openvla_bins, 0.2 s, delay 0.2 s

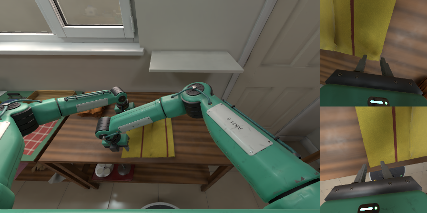R -197 225 659, 10 66 74, 99 -8 -7, 42. L -196 72 814, 11 63 77, -99 9 7, 42. Base. Head 0 45. Camera 680, 0 -70 -71

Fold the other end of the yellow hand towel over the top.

129 128 128 128 128 128 98 129 128 128 128 128 128 96 128 128 128 128 128
